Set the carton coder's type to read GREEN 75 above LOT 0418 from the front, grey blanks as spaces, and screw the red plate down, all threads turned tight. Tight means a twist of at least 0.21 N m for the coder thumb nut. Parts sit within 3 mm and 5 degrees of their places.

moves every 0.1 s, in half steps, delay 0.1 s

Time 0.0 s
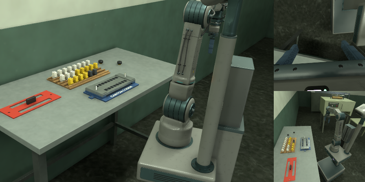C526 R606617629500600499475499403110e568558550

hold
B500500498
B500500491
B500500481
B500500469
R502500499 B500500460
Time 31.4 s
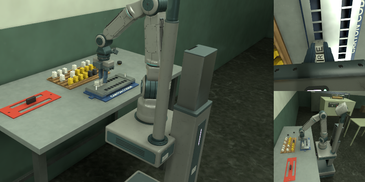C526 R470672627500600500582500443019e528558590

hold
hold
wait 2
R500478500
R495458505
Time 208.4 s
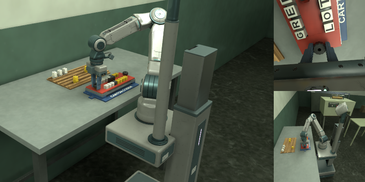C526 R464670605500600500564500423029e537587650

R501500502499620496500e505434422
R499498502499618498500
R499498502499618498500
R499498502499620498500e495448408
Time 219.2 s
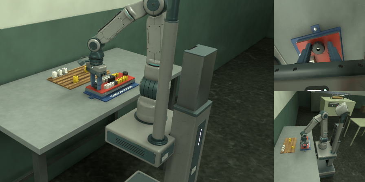C526 R464671605501600500421501562040e530557588

R500500500500382500500
R500502500500382500500
R502502499500382500500
R500500500498382501500e521534606
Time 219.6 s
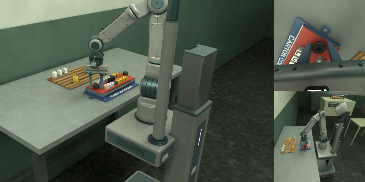C526 R464671605501600500401501483040e534559602

R500500500499382502500
R500500500499382502500
R502500499500382500500
R499500498500382500500e502558597
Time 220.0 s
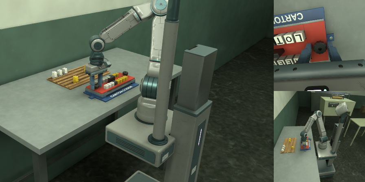C526 R464671605500600499447500415040e538567622

R500500500500382500500
R500500500499380502500
R499500498499380502500e492570583
R502500499500382500500
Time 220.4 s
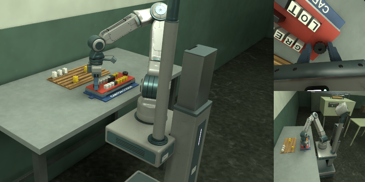C526 R464671605500600499528499404040e538579641

R502502499500382500500e483574569
R499502498501382502500
R500500500499386502500
R500500500500424500500
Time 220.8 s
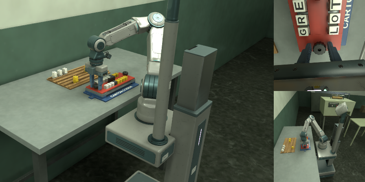C526 R464671605500600500590500456040e535594655

R500500500500468500500
R500500500500494500500
R500500500500500500484
R500500500
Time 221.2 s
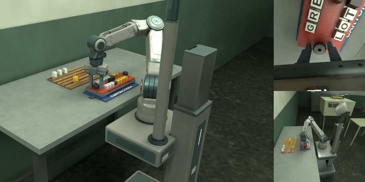C526 R464671606501600499598499479040e533600659

hold
hold
R499500498500506500493e499502502
R499500498500540500504e505480488
R500500500500580500500
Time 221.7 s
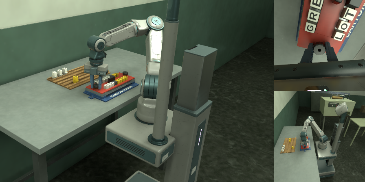C526 R464671606501600500597499477029e533600659

R500500500501606498500
R498500501501612498500e516432442
R498500501501612498500
R498500501501612498500
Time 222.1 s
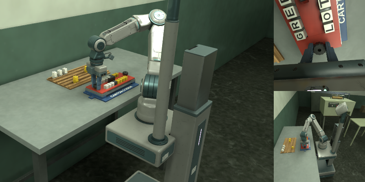C526 R464671605500600499564499423029e537588651

R498500501501612498500e504434429
R498500501499612498500
R497500503499610498500
R497498503499612498500
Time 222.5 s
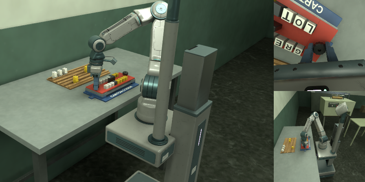C526 R464671605500600500491500400029e538575636

R497498503499612498500
R497498503501612498500e489454410
R497498505501612498500
R497498505502612499500
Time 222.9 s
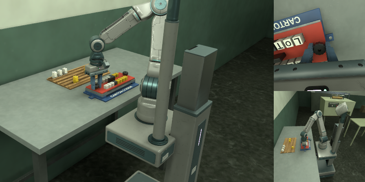C526 R464671605501600499423500436029e537565618

R497498505502612499500
R498498507501612498500
R498498507501612498500e475482409
R498498507503610497500
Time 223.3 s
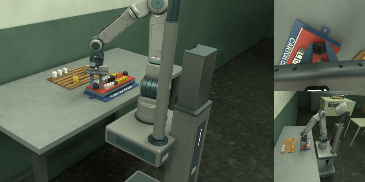C526 R464671605500600498400500509029e533559599

R500498506503610497500
R500498506501610498500
R500498506501604498500
R500498506501594498500
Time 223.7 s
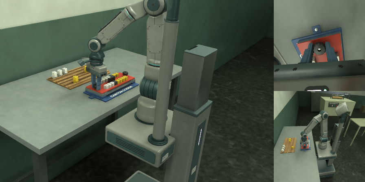C526 R464671605500600499435501576029e530557588

R500498506499574498500
R500498506499552498500
R499498504500530500500
hold
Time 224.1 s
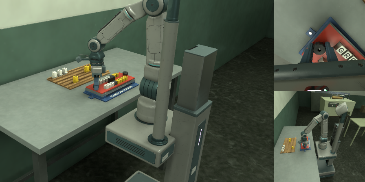C526 R464671605501600499483501598030e529557586

hold
hold
R500500500500500500500
hold
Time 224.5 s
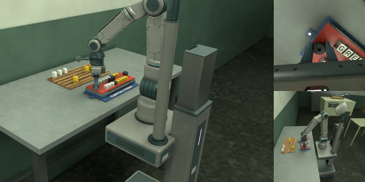C526 R464671605500600499488501599029e530557586

hold
hold
R501500502500500500515
hold
hold
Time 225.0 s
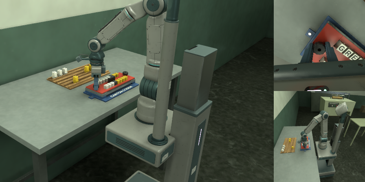C526 R464671605500600499488501599029e530557587

hold
hold
hold
R498478501
R502454506
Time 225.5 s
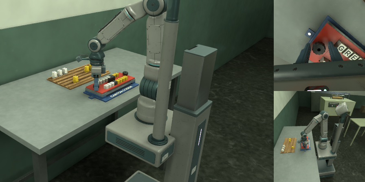C526 R464671605501600500488501599044e530557587

R516444531e571510566
R536450551e573512549
R549470568500502500500e565510527
R558486580500504500500e553508513
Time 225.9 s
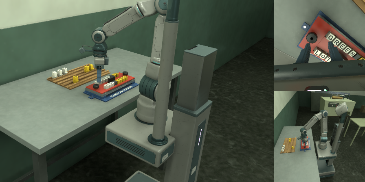C526 R468661612500600500488500599044e543559599

R561498585502506499500e546508509
R561500585502506499500e542510512
R561502585499508498500e538512513
R559500586499508498500
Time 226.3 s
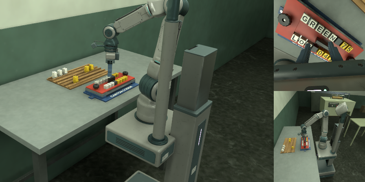C526 R481660629500600500492500600044e553561602

R559500586502508499500
R559502586502508499500
R558510580
R550520572502504499500e513510526
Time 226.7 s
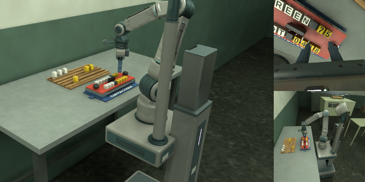C526 R493660647500600500498500600044e560563604

R533534547
R514542521500502500500
R503536503
R500524500
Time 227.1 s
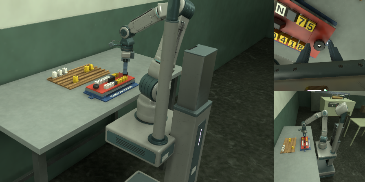C526 R498667655500600499500501600044e561565610

hold
hold
hold
R500500500500500500480
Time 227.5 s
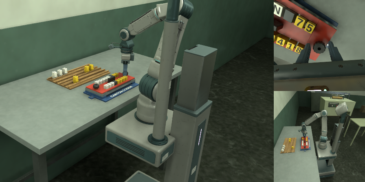C526 R499669655500600500500500600044e560565611

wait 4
R500500500500500500494
hold
hold
R500500500500510500500
R500500500500518500500
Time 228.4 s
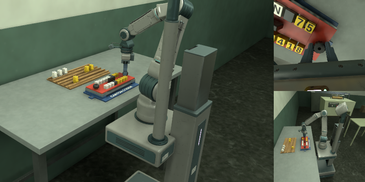C526 R499669655500600500500500600029e560565611

R500500500500520500500
R500500500500518500500
R500500500500512500500e482492486
hold
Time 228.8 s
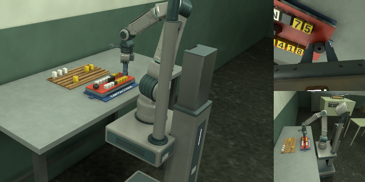C526 R499669655500600500511500599029e557564609

hold
hold
R500500500500504500517
hold
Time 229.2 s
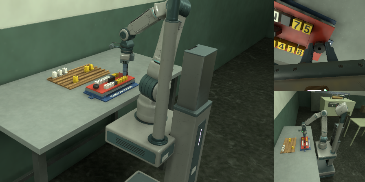C526 R499669655500600500512500599029e556563608

hold
hold
hold
hold
R500482500
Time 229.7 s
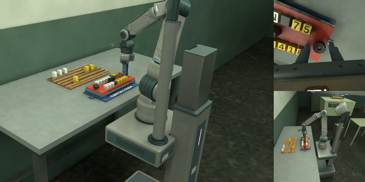C526 R499669655500600500514500599046e556563608

R500460500502500499500e508494475
R501434498e518494464
R505420497e528498464
R514416490e544504464
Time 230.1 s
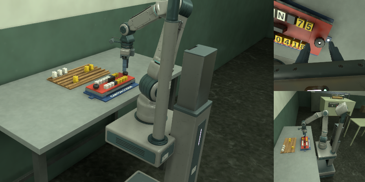C526 R499660655500600501514499599046e557562603

R525420483
R532432479
R531448477
R524466481
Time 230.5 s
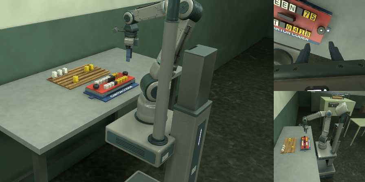C526 R504645652500600501514499599046e568564597

R517478487
R509488494
hold
hold
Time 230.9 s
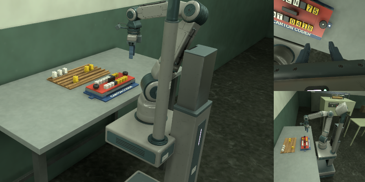C526 R507641649500600501514499599046e574566594

hold
hold
hold
hold
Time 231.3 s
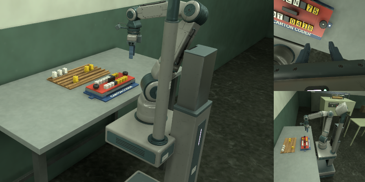C526 R507641649500600501514499599046e574566594

hold
hold
hold
hold
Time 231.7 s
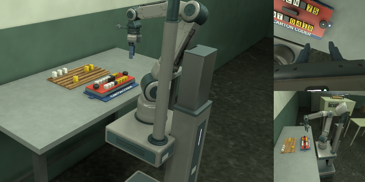C526 R507641649500600500514499599046e574566594

done
